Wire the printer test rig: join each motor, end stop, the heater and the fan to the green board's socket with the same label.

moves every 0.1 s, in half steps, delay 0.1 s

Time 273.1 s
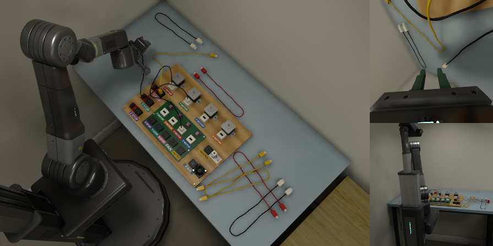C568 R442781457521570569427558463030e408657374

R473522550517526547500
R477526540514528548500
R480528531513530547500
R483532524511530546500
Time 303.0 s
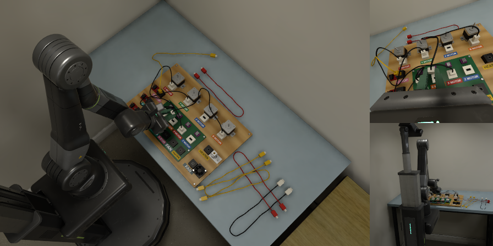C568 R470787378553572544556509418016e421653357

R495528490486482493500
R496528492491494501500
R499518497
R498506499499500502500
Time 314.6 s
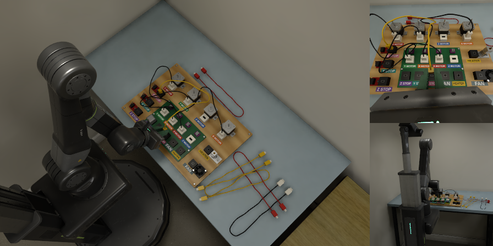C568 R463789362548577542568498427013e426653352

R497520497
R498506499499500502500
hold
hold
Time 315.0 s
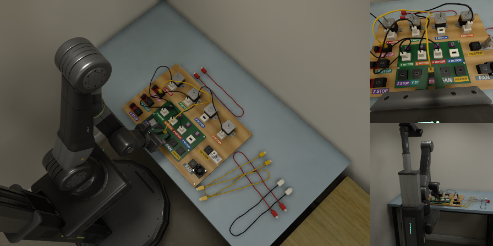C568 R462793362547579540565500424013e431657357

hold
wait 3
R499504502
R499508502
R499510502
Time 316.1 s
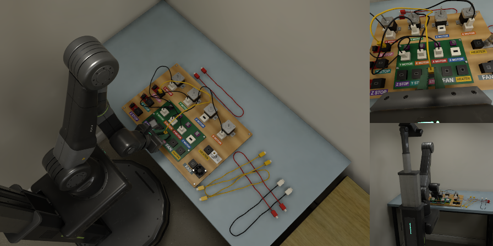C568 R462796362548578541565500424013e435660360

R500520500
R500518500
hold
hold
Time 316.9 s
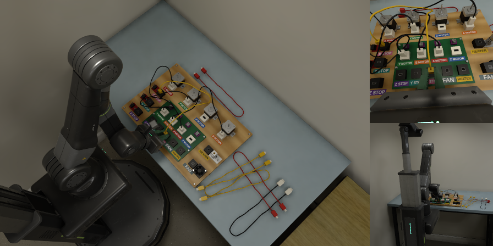C568 R462797362547579540565500424013e437662361

R500498500500500500514
hold
hold
hold
R498498499
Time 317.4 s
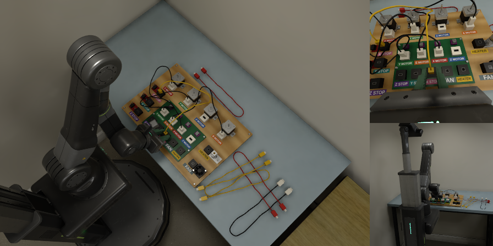C568 R462797362547579540565500424027e436661361

hold
R499496497
R499478497503500497500
R500456494504500495500
R506438483498504499500
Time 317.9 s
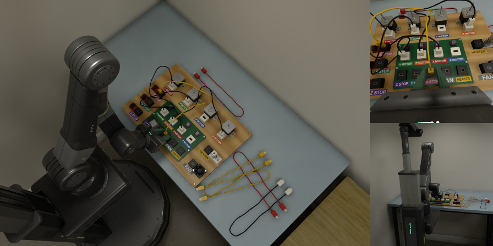C568 R462795362548578541565500424027e434659359

R515428471492508505500
R531432452484514513500
R549444431479522522494
R563460416474526529500
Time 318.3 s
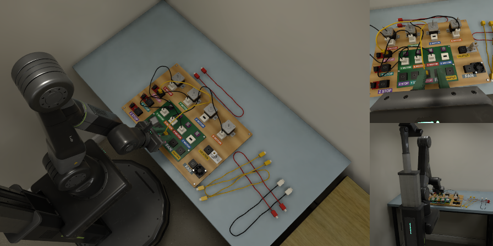C568 R466781356547582534560498420027e412645337

R567474410475528533500
R569490406477530540500
R566502407475528544500
R561512414476524547500
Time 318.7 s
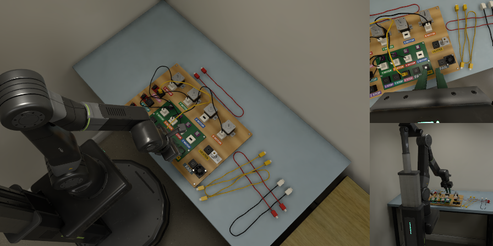C568 R480775337529595511544497410021e410643329

R556520423480522550500
R549528431483520553500
R539532440485516554500
R529536451486512555500
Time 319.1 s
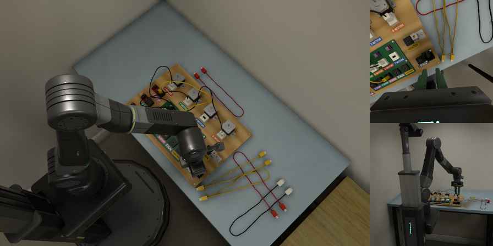C568 R492778320493600494530496405021e434651329

R519540460486508555500
R511544470488506555500
R504544478491504554500
R498542487492502546500
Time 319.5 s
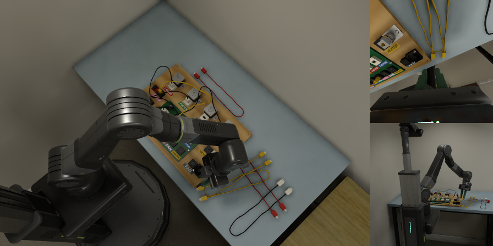C568 R497786311453587487524498403021e460669328

R495538492493502536500
R495534496496502522500
R496532499498500510500
R496520499499500504500
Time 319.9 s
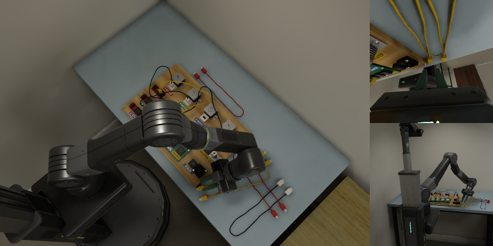C568 R497795309431570484523500403021e475686329

hold
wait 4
R497498501
hold
hold
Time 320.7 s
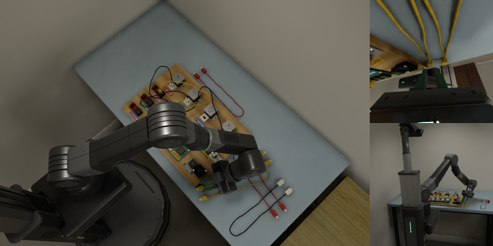C568 R497798309429569483523500403021e477689329

R490512498500498500500
R484526498501494503500
R485526499
R492518499
hold
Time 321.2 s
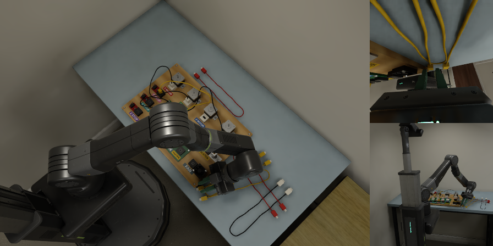C568 R495802309429568482525501403021e478691330

R496502499498500499479
hold
hold
hold
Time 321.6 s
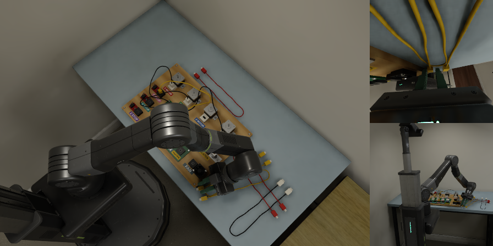C568 R495803308429568481525500403021e479692330

hold
R497498501
hold
hold
hold
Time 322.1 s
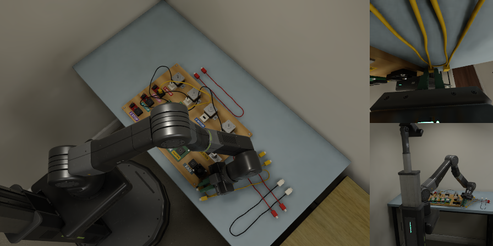C568 R495803309429568481525500403013e479692330

R499478502502500494500
R501460504502500488500
R501454509505500474500
R505458517508500460500
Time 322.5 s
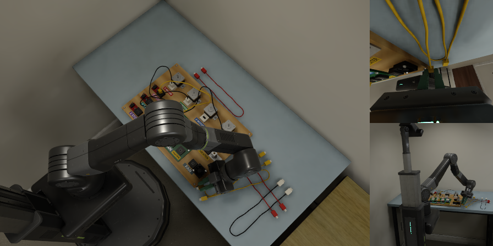C568 R495798309434573482525500403013e476687330

R503456527512500451500
R501456537514500445500
R495458547514498443500
R489460560517496442500
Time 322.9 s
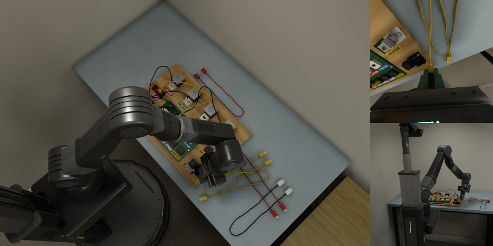C568 R496789316465593490525499403013e458668329

R478462571519494443500
R469466580520490446500
R456472590519486447500
R446478595520484450500
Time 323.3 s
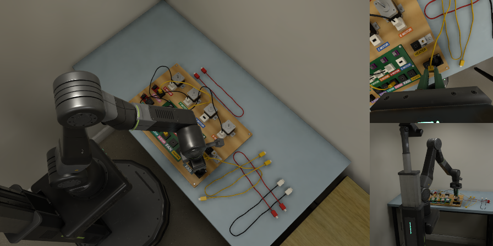C568 R491782332506600502531500405013e433651331

R437484596523482455500
R431490594523480460500
R426500592524478464500
R421508588523476466500
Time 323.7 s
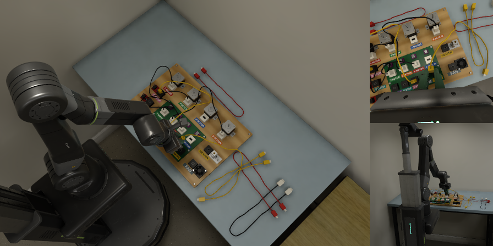C568 R477779352536591521544503410013e413644334

R415520580522474470500
R414530573519476473500
R429544555513478475500
R450552531507484481500
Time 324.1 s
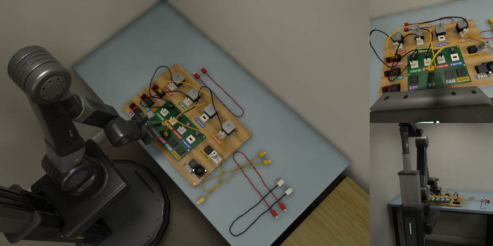C568 R459784367550576541560504420013e412646345

R474548514501490492500
R489538502496496499500
R497522497497498501500
hold
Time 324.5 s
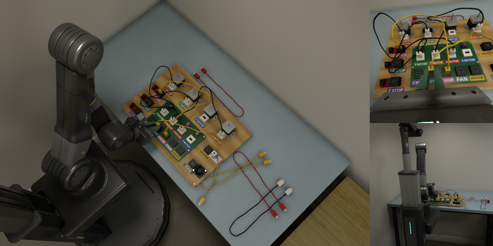C568 R454793370551574544565500424013e424661371

hold
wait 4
R500500500
hold
hold
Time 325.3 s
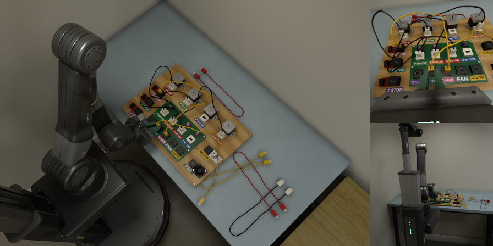C568 R454794370551574544565500424013e426662372

hold
R501504498
R501508498500502500500
R501508498
R498508499
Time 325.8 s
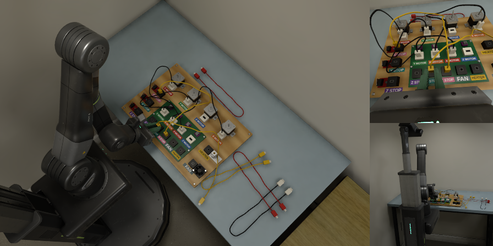C568 R455795370551574544565500424013e427663374

R498510499
R500514500
R501518498
R501520498
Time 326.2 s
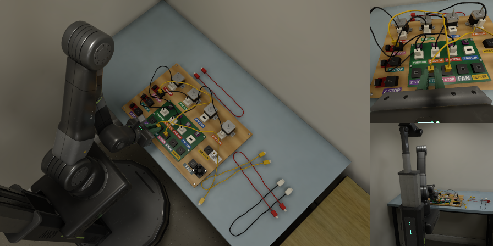C568 R454797370552573544565500424013e429667378

hold
hold
R501506498
R501500498
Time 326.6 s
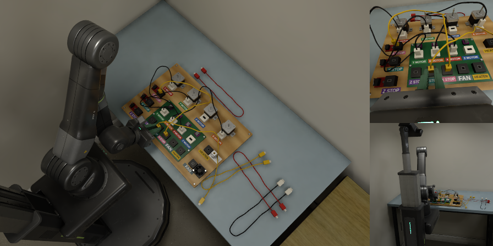C568 R454797370553572545565500424013e431671381

R501498498
hold
hold
R501498498500500500514
hold
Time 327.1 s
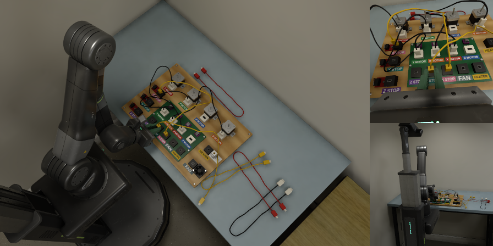C568 R454797370551574544565500424013e430668378

hold
hold
R500496500
R504480501505504498500
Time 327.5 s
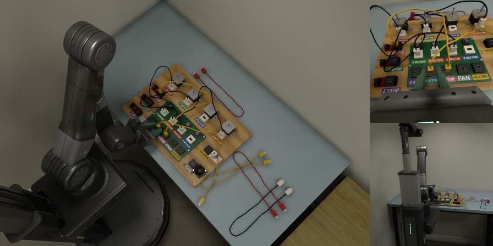C568 R455797370551574544565500424027e430668378

R510464502510510495500
R521458501514522497500
R532460501520536499500
R542462501523544502500
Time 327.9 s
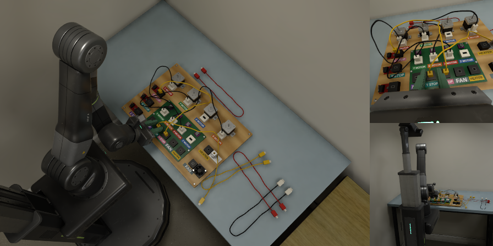C568 R457791370556570544558504419027e424661372

R552466498526548503497
R560470494528550504500
R562476493528548506500
R563478491530548507500
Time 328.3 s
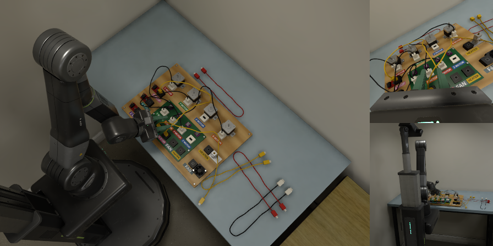C568 R468784370569564535527522406025e419654362

R565482490530548507500
R568484489531548507500
R569486485531546507500
R571488481532546505500
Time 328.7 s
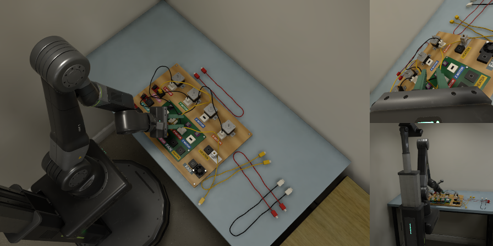C568 R483780368576561522491544411024e421651354

R573490480534544506500
R576492479534544506500
R577492477534544506500
R575494474536542507500
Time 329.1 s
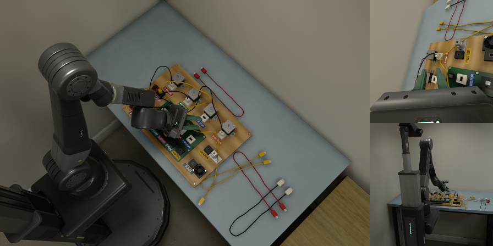C568 R499777364579561511461563433024e426652349

R576496472538542506500
R577496471539542504500
R577498471539540504500
R576500468541538504500
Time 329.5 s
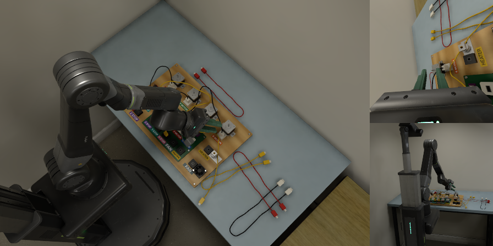C568 R516777358578562504442575469024e434654344

R574502467542536502500
R572504467544536503500
R568506465544536503500
R565508462544536501500
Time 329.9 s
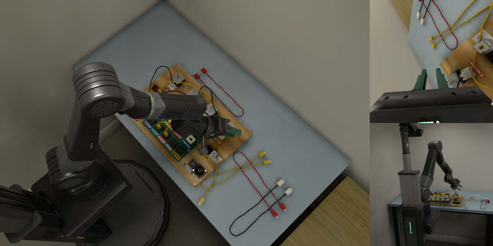C568 R533778352577564502436576511024e443658338

R560510464544534501500
R555512465546532502500
R549514465547532500500
R543516465547532500500
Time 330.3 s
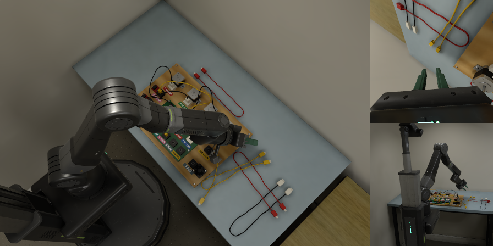C568 R547781344576565503443564551024e452663331

R535518468547530500500
R528522470546530502500
R523524472548530503500
R515526476549530501500
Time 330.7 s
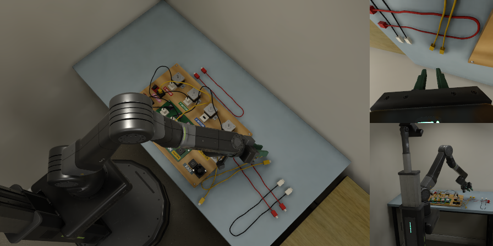C568 R555786337576564508458539582024e459668325

R509528480546530502500
R505528485540526502500
R502528490531520503500
R498530493516512502500
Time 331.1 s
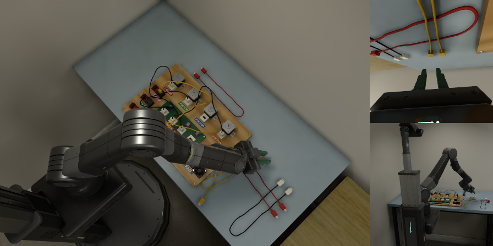C568 R558792332577562513478507597024e466674318

R497528497506504502500
R496518499
hold
hold
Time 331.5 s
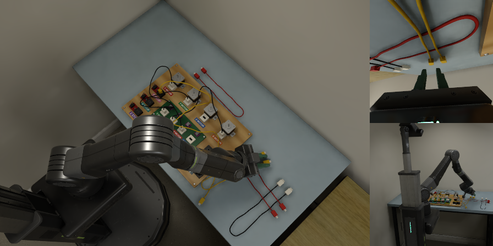C568 R558798331577562513483499599024e469678316

hold
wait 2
R496498501
hold
R496496501
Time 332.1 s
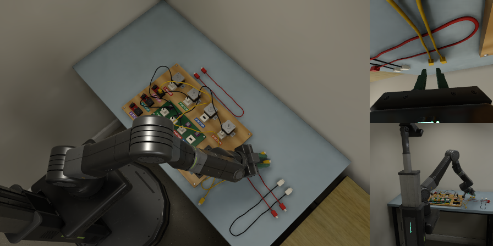C568 R558798331577562513483500599024e469678316

hold
R497498501
R497500501500500500496
R498502499
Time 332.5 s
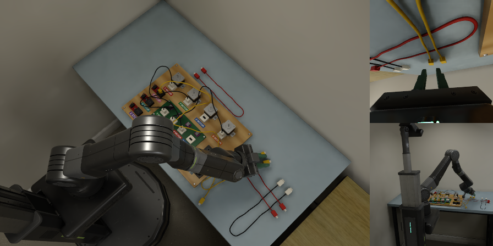C568 R558798331577562513483500599024e469678316

R501506498498500499500
R504514499
R504520501
R502520501
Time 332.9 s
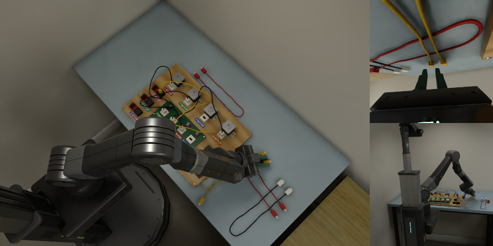C568 R559800331577562513483500599020e470679316

R502514501
R500506500
hold
hold
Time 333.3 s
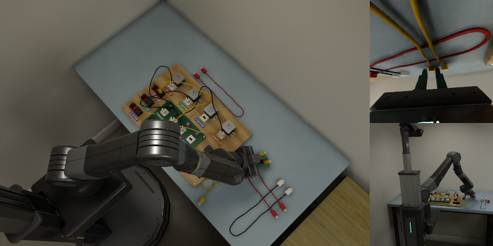C568 R559803331577562513483500599020e473682315

R497498501500500500480
hold
hold
hold
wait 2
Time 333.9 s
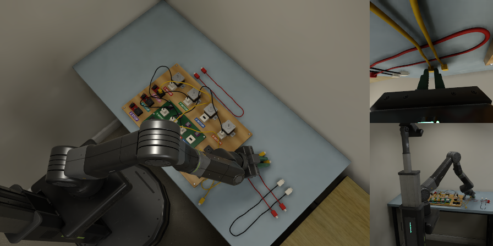C568 R559803331577563513483500599013e473682315

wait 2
R499486497
R498472495
R498464489
R500464483
R500476487
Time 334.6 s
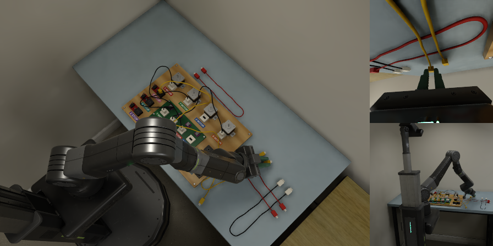C568 R559799330577562513483500599013e470679316

hold
hold
hold
R489480494499500497500
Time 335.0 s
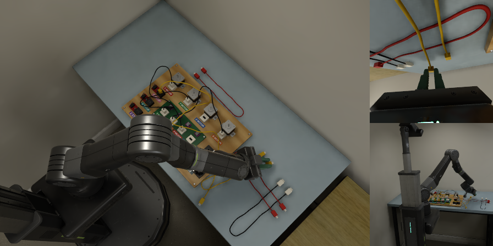C568 R560796328577563513483500599013e468677316

R477464487494498498500
R461460479479490499500
R446462472465482502500
R424464464456478505500
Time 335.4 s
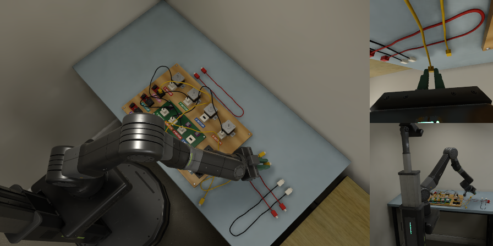C568 R556790326577563511480508598013e463671315

R405466463450474507500
R391470466450472509500e428444523
R391476473454474511500e429450531
R416486484465480508500e447470510
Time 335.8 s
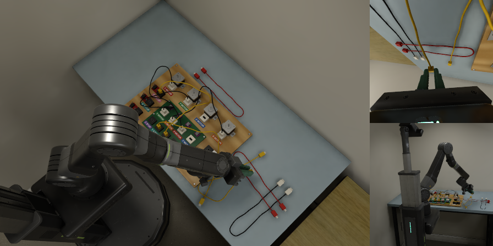C568 R537783318573569503461538584013e449659317

R449494494477488504500e471482487
R467498498486490503500e479490482
R468494501488490504500e480490491
R466494500488490504500e479488499
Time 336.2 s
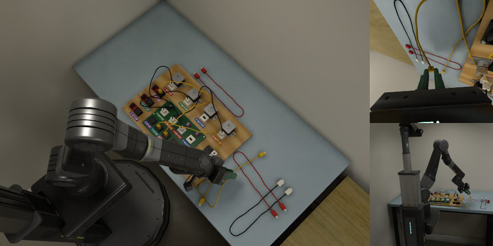C568 R524781316570572497450551570013e440654317

R466494500488490504500e478488503
R461494503486488503500e475488506
R437490509475476506500e457480518
R412490519463464508500e441476527
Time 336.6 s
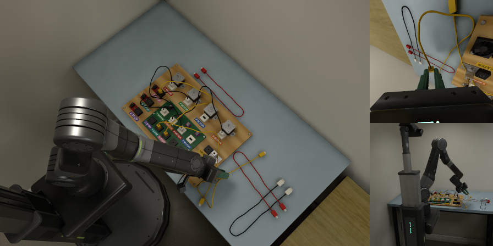C568 R517779316568573495444556560013e435651317

R404490529461460507500e438476529
R411494533461458507500
R420496539464456506500
R424498545466454505500
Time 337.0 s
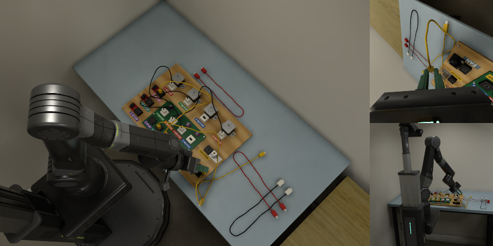C568 R498777321566575494428565524013e422646323

R431500549469452504500
R437500551470450502500
R443502551470450500500
R447504553473450499500
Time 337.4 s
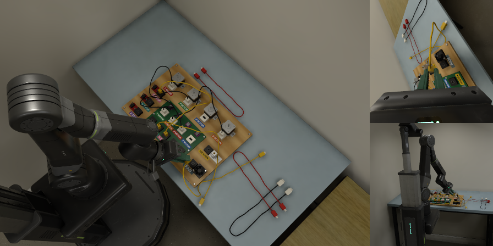C568 R483777331566575500426564481013e412644327

R450504554474448497500
R454502556474448497500
R456504556475448497500
R459506555476448496500
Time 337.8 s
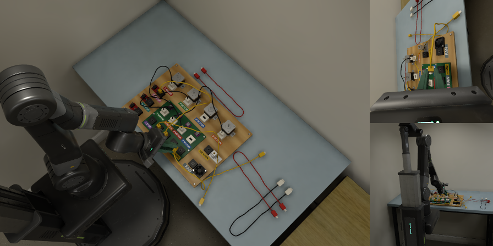C568 R472778343566575509443557442013e408643332

R460508556477448494500
R462508556477448494500
R463508555477448492500
R464510553477448492500
